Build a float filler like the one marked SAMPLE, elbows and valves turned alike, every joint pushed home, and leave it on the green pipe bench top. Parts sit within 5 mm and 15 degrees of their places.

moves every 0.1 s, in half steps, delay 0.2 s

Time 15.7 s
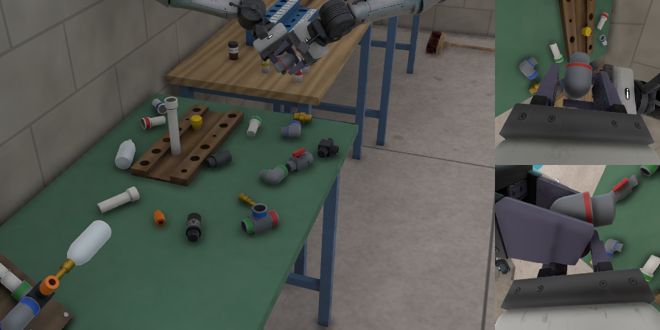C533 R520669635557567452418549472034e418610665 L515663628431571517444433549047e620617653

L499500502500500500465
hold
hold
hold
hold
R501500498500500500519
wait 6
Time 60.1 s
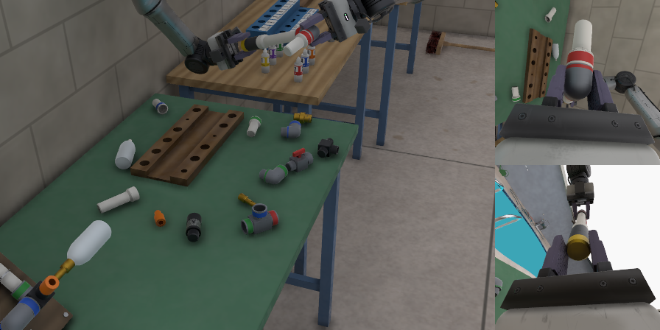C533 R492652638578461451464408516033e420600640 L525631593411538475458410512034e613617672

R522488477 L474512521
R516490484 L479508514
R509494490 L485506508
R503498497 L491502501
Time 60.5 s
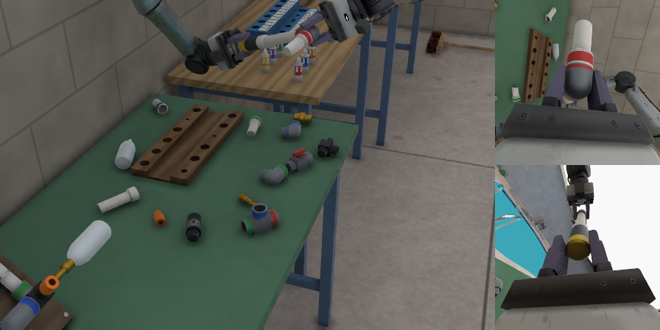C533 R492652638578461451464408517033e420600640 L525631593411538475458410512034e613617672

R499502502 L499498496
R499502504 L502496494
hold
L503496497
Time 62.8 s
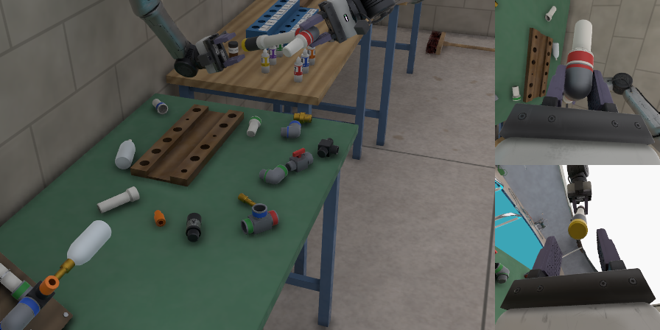C533 R483657644577460450464408517053e421602644 L525631592411538476458410512034e612617671

B510490502
B520478505
B530467507
L497494495 B537460509
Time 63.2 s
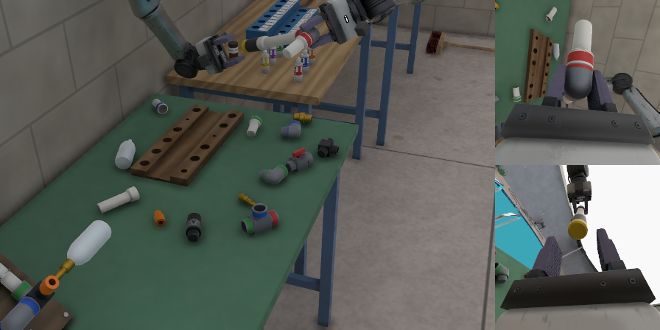C533 R483657642577460450463409517053e420602642 L525631590411538476458410512034e612617669

B541455510
B541454510
L498498499505500506500 B539456509
B533462508
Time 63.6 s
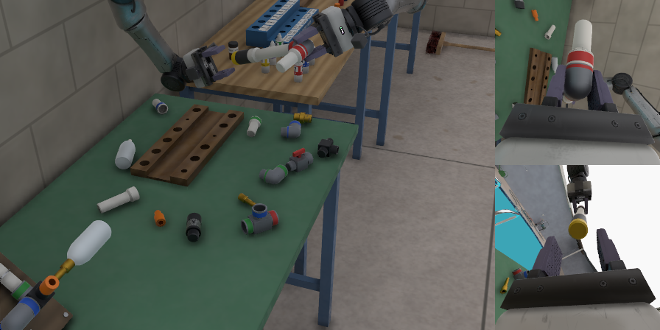C533 R476657619578460453463409516053e414602620 L519631568411538474458410511034e605617652

L501498503505500504500 B525471506
L501498504 B514483504
hold
hold
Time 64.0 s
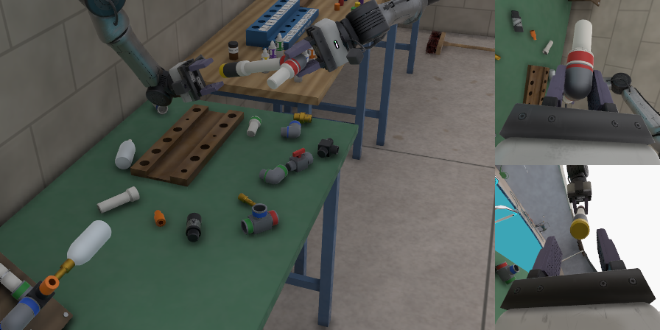C533 R470657599579460454463408516053e408602597 L514630549412538472458410509034e598617634

hold
hold
hold
L500498500
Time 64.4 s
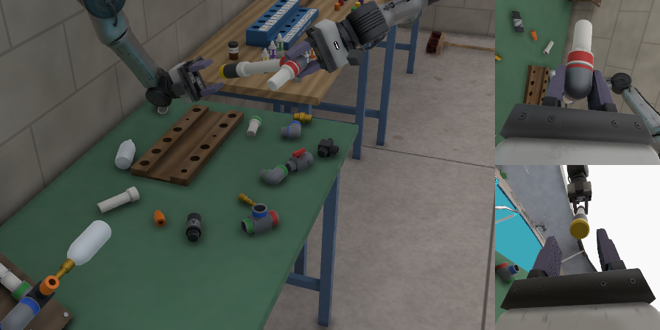C533 R470657599579460454463408515053e407602596 L514631550412538472458410509034e598617632

hold
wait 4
Re495502496 Le503506497
R500498500
Re489504494 Le506514495
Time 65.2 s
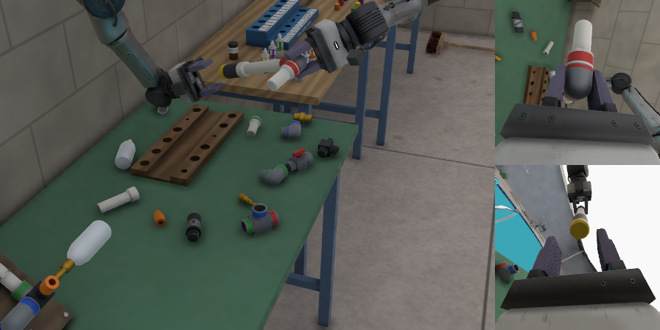C533 R470657599579460454463408515053e407602595 L514631549412538472458410509034e597617632

Re489504494 Le506516495
Re488508492 L500498500e506522495
Re488506492 L500494500e506520494
Re486508491 Le506524494
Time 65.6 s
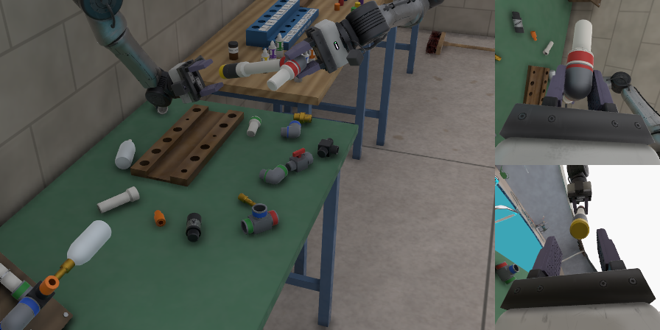C533 R470657599579460454463408515053e406603594 L514631549412538472458410509034e599619631

Re484508491 Le507526492
Re484510491 Le505528491
Re484510491 Le506528489
Re484510491 Le506528489
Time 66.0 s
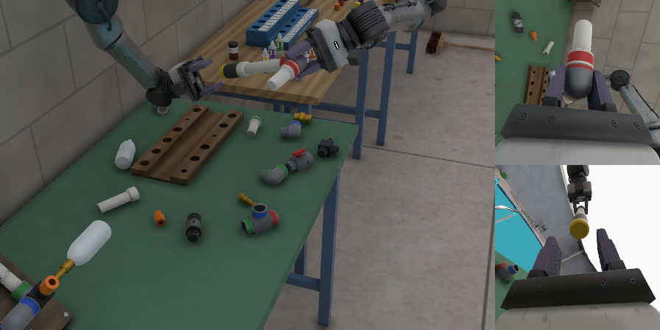C533 R470657599580460454463408515053e403605593 L514631549412538472458410509034e600624630

Re484510491 Le506528487
Re484510491 Le506530487
Re484512491 Le506530487
Re486510491 Le504530487
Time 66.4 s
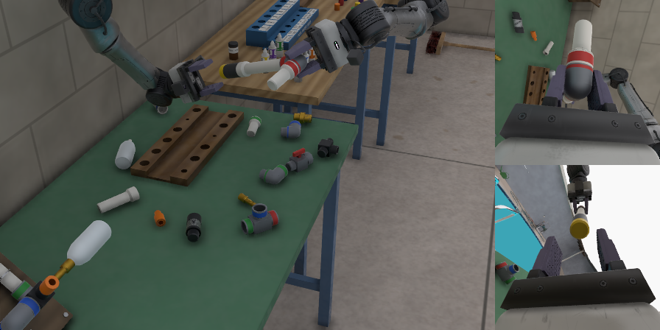C533 R470657599580460454463408515053e400607591 L514631549412538472458410509034e602629627

Re485510493 Le504528487
Re487510494 Le502528486
Re487510494 Le502528486
Re487510494 Le502528486
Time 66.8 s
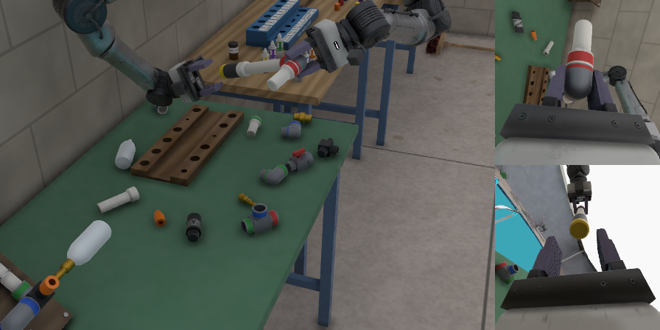C533 R470657599580460454463408515053e397609589 L514631549412538472458410509034e603635625

Re487510494 Le503528484
Re489510494 Le503528484
Re489510494 Le501528484
Re489508494 Le501528484
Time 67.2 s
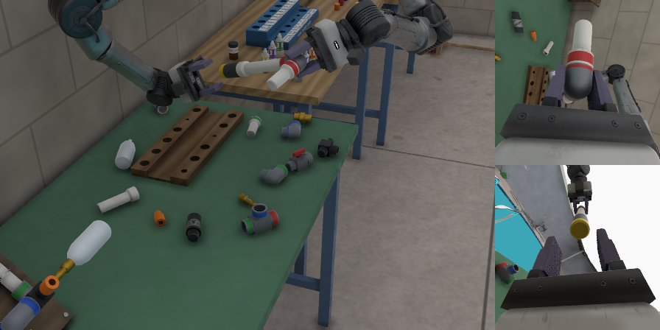C533 R470657599580460454463408515053e394611588 L514631549412538472458410509034e604640621

Re491508495 Le501528484
Re491508495 Le501526484
Re493508496 Le499526483
Re493508496 Le499526483
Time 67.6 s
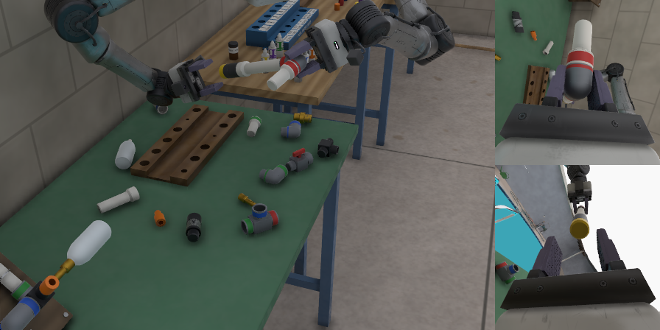C533 R470657599580460454463408515053e392613587 L514631549412538472458410509034e605646618

Re493508496 Le498524485
Re494506498 L500498500e498520487
Re496504499 Le499516489
R500502500e496504499 Le499514491
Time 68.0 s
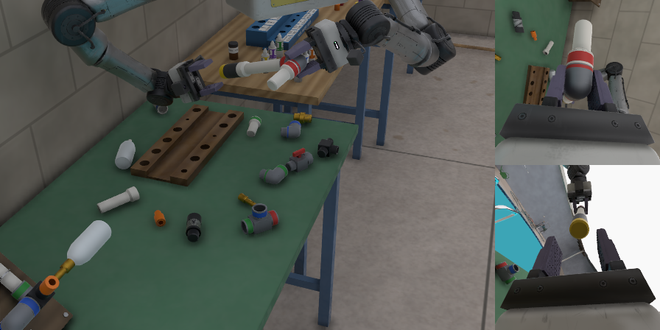C533 R470657599579460454463408515053e390615586 L514631549412538472458410509034e605651615

Re498504499 L500500500e498512493
Re498504499 Le498512493
hold
Re498502499 Le497508495
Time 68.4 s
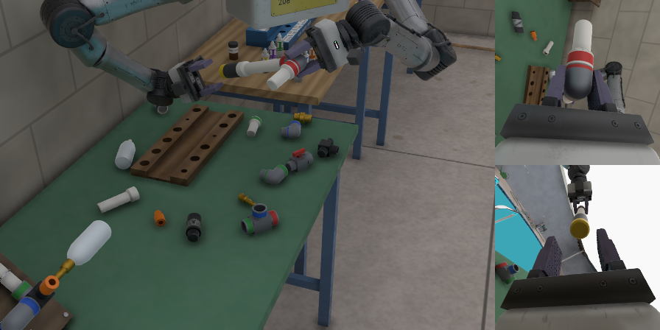C533 R470657599580460454463408515053e390615586 L514631549412538472458410509034e606653612

hold
hold
hold
hold
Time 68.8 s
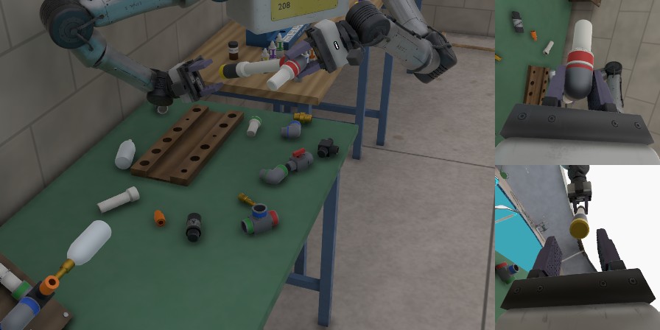C533 R470657599580460454463408515053e389616586 L514631549412538472458410509034e606654611

R497496476502502501506
R491488449504502501500
R483482409508504502500
R476482381513508504500
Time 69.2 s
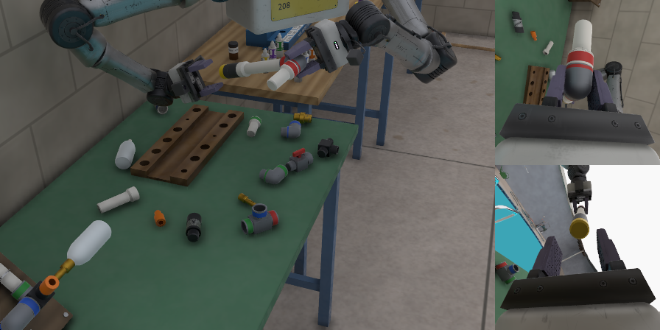C533 R470657598579460454463408515053e389615586 L514631550412538472458410509034e606654611

R467490366521514507500
R458502361531520510500
R450518365544530507500e500440513
R448536371555540507500
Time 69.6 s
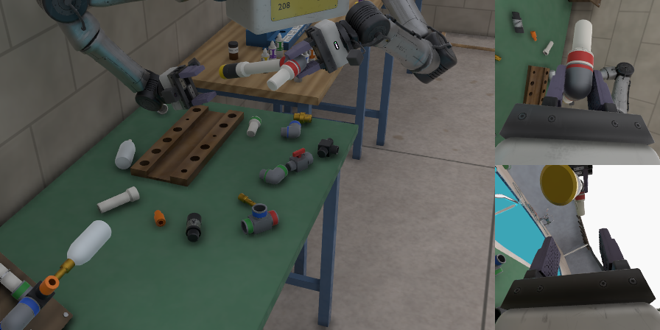C533 R465654576578467447466406508059e389599584 L514631549412538472458410509034e606654612

R453552389565548501500
R462562408569554494500
R475566433569558488500
R490568453568560484500
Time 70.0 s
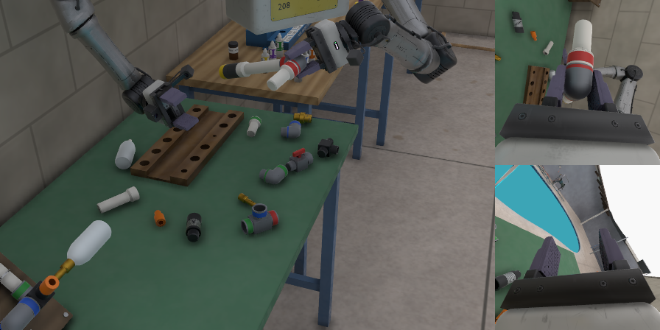C533 R456660550562494422469407483059e390590586 L514631549412538472458410509034e606654612

R501568469566562477500
R513566479561564471500
R521564488558564468500
R528560492556564467500
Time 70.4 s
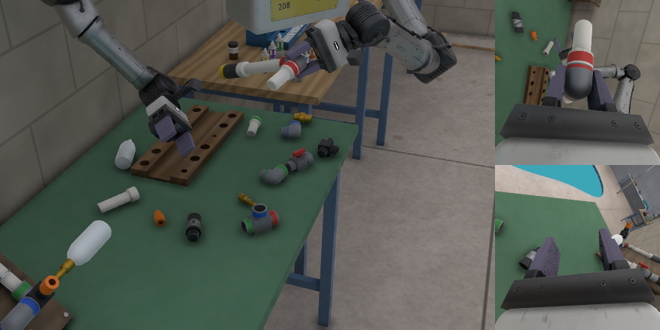C533 R453673538527530408446426460059e389595585 L514631549412538472458410509034e606654612

R535556496553566464500
R540554498549568463500
R546552500547568462500
R548550500546568462500
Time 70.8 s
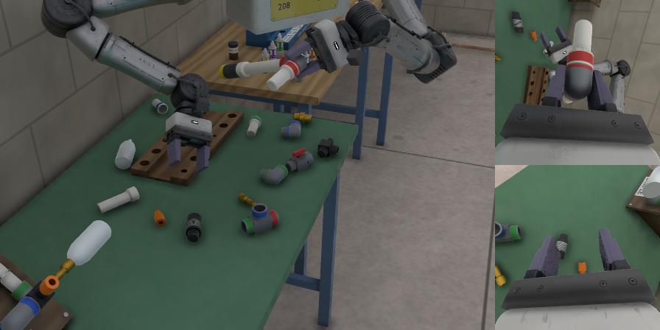C533 R458685536499561421415458469059e392610580 L514631549412538472458410509034e606654612

R552546502544570459500
R556544503544570459500
R560540504544570461500
R562538503542570461500
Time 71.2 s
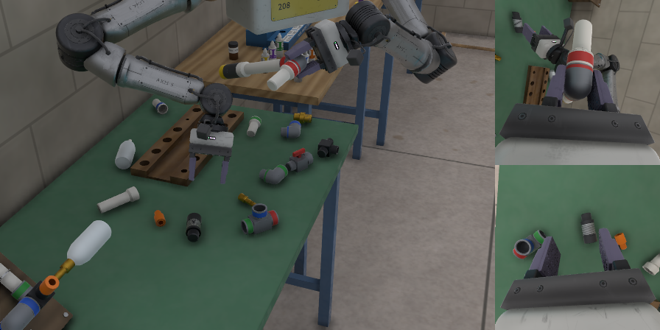C533 R468695536487585449401489507059e399626574 L514631549412538472458410509034e606654612

R565536501542568461500
R565534499544568461500e536542484
R568530498545568464500
R566526498542566465500
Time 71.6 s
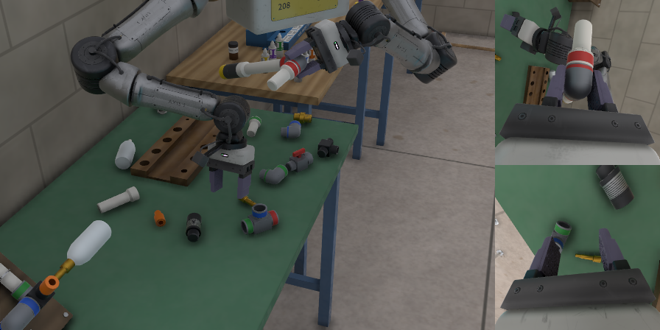C533 R481703537496598482416506553059e407638569 L514631549412538472458410509034e606654612

R553520498532552470500
R534514498523536480500
R517508499511518491500
R506502500503506497500
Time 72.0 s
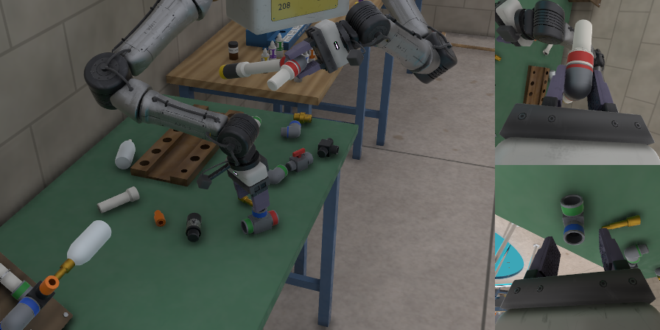C533 R494708536518598508449502586059e414646568 L514631549412538472458410509034e606654612

R500500500
hold
hold
hold
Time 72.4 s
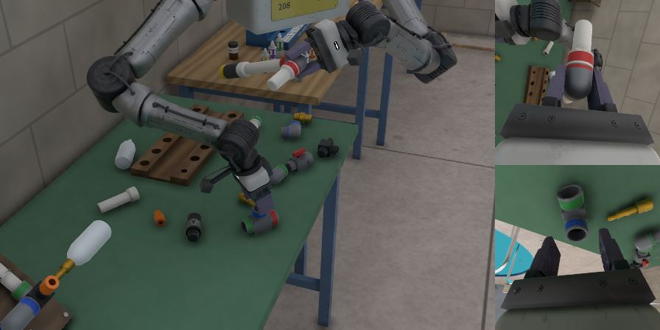C533 R496709536523597512456499590059e415647568 L514631549412538472458410509034e606654612

R500516500
R502534501
R503548503500498500500
R505550504
R504546501
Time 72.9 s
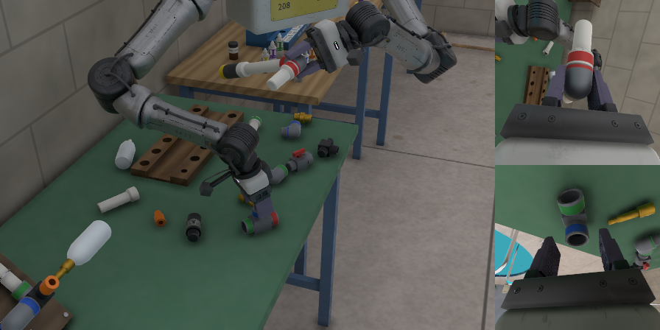C533 R496713536523597512456499590059e415649568 L514631549412538472458410509034e606654612

R504538501
R502528501
R502522501500500500460
R500514500500500500460
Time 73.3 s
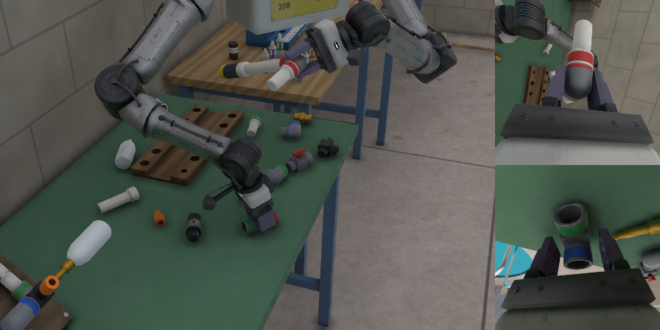C533 R497722537523597512455500589059e418654569 L514631549412538472458410509034e606654612

R500506500500500500460
hold
R501500498500500500460
R501500498500500500460
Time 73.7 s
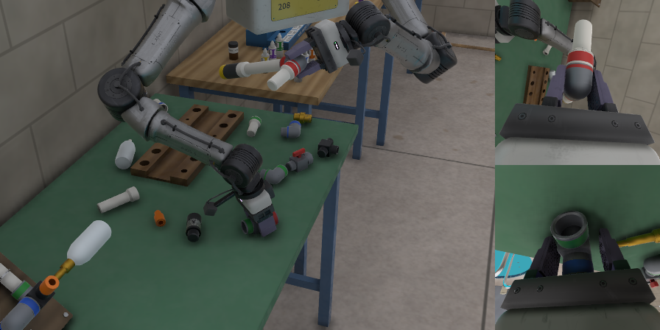C533 R497725537523597512455499589056e419655570 L514631549412538472458410509034e606654612

R500500500500500500462
hold
hold
hold
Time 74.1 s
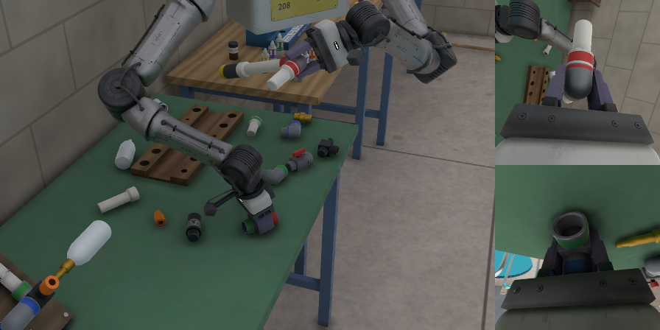C533 R497725537523597512455499589035e419655570 L514631549412538472458410509034e606654612

R499496497 L501506503492504498500
R499490497 L501516503480510492500
R501482498 L503528505464518482500
R500476500 L503538505453524477500
R500470500 L504544508446528472500
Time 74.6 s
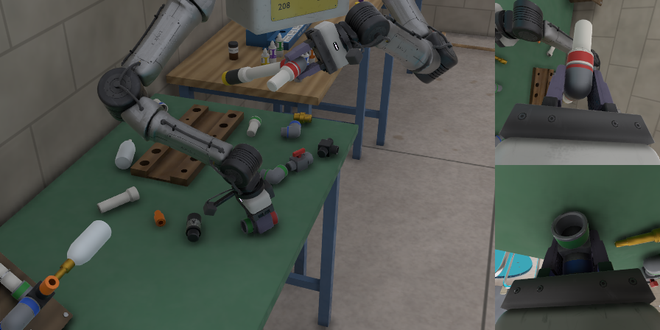C533 R497725537523597512455499589035e419655570 L514632550413539472455412517034e606654612

R499466502 L502546507442528471500
R497462503502502501500 L504544508442528471500
R492460504506502500500 L504544508442528471500
R482456509515506500500 L504544508442528471500
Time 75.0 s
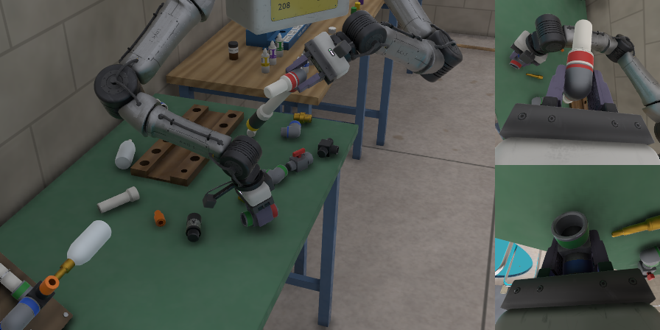C533 R497719537523597512455499589035e417652569 L515641551416546470446438557034e610654613

R476454516521508500500 L503544505442528471500
R465448525529512503500 L503544505443528469500
R461444532534514500500e468456502 L505542506441528469500
R458440533538516499500e465450504 L505542506439528468500
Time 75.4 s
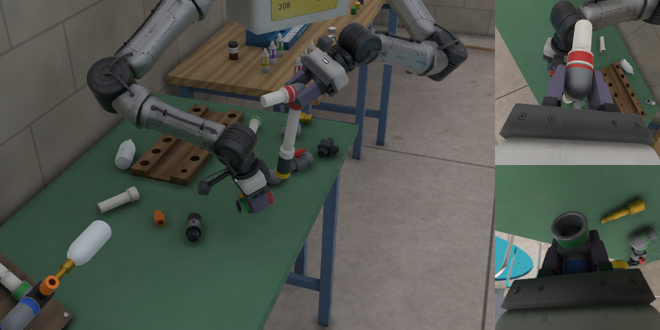C533 R494710539523595520459491591035e414648569 L516651552421550465451482585034e613654615

R460436534538516499500 L505542506439528468500
R465432533539514497500 L505542506439528468500
R469432532537514495500 L505542506439528468500e520486504
R478436529533512496500 L503542505439528466500e516486501
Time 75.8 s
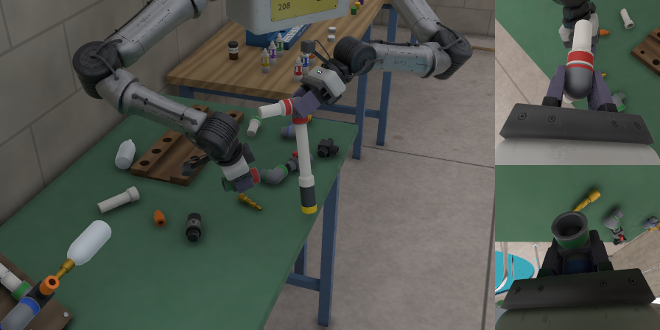C533 R486698546526588540469469590035e407638570 L516660553425552458470530591034e617654617

R488442524528510496500 L503538505443526469500
R500454519522508496500 L503530505453522475500
R510464514516506497500 L503520503467514483500
R518478510 L504510501482506490500
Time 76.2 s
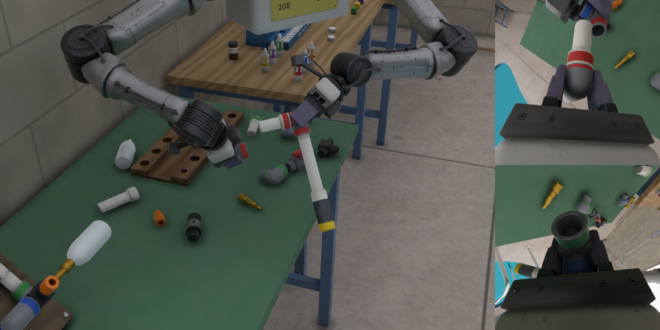C533 R481685552533576556475449583035e402630572 L517669554428549451498569572034e621653618

R522488505 L503502499489502494500
R518494502
R513496500 L501496498492500498500
R506498500
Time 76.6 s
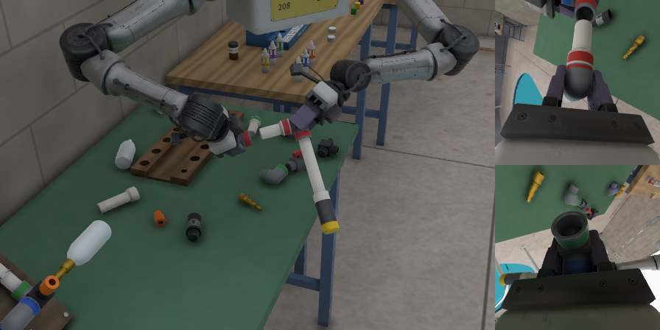C533 R484680554535571561476444579035e402629571 L517672555428548449508579561034e622652619

L500498500494500498500
hold
hold
R504498499501500503500
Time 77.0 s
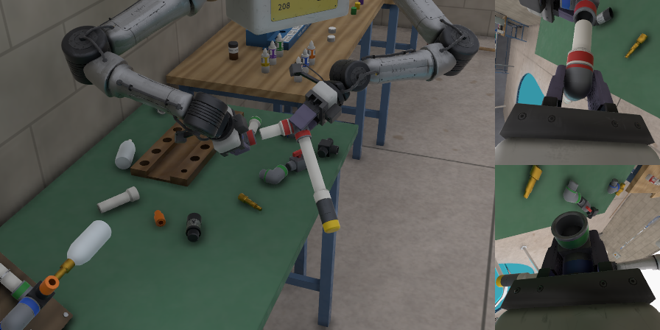C533 R486679554535571561476444580035e403631571 L517672555429547448509580560034e621653619

R510496501 L501498498494500498500
R518494502 L501498498
R522494503
R525494501
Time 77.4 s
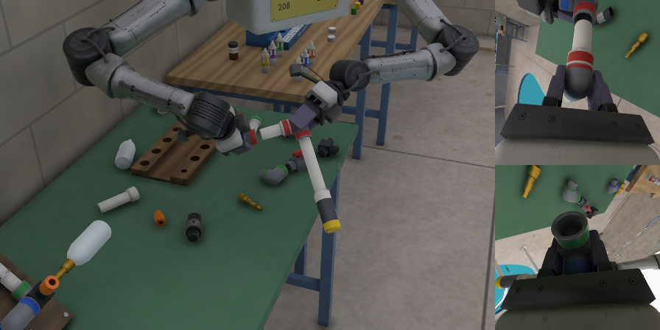C533 R487679555535571561477443579035e404631570 L517672555429547448510580559034e621653619

R523494501
R515496500
hold
R500498500
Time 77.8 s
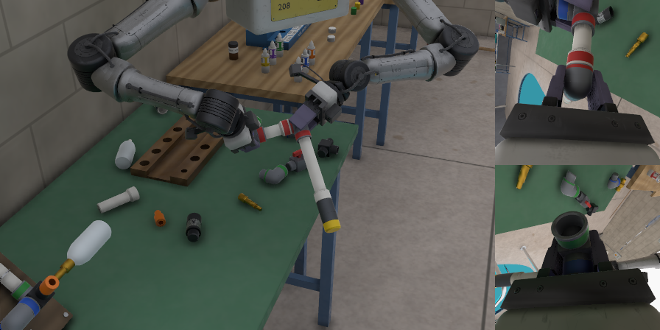C533 R492678555535571561477443579035e406634569 L517672555429547448510580559034e621653619

hold
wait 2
L498498499
R506498500 L494498498
R512496502 L488500498
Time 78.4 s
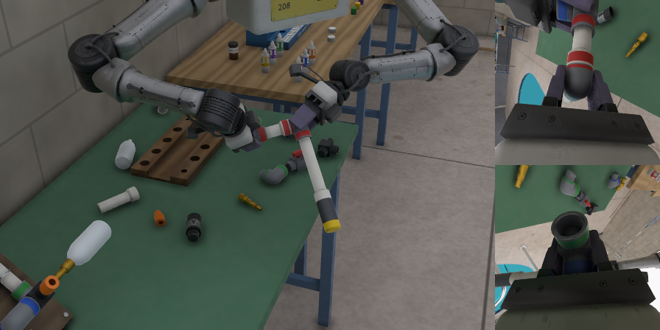C533 R492678555535571561477443579035e406635568 L517672555429547448510580559034e621653619

R516496501 L486502498
R522494503 L478502497
R528494505 L471504497
R530494505 L465504497
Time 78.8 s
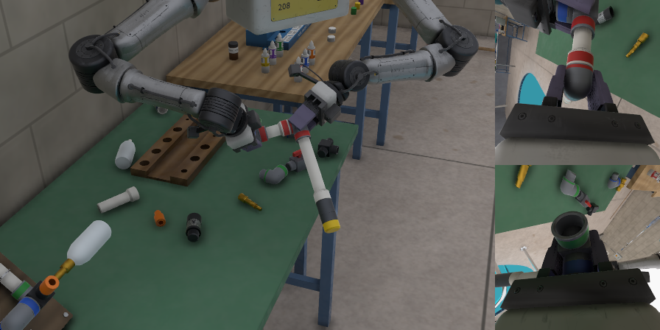C533 R493677555533572561477443579035e407635568 L517672555429547448510580559034e621653619

L463504499
R529494507
L460504500
hold
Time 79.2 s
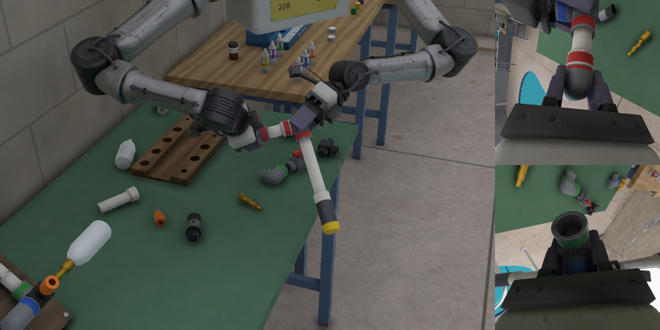C533 R493677555533572561478443579035e408636568 L517672554430547446509580559034e621654619

R527496508 L462502501
R519498506 L470500503
R509500505 L478498504
R499502502 L488498505
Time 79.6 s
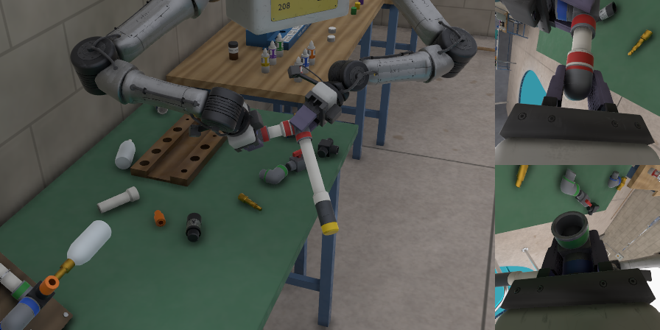C533 R493677555533572561479443579035e408636568 L518672554431548446509580559034e620654619

R492502500 L497496503
R492502498 L501494503
hold
hold
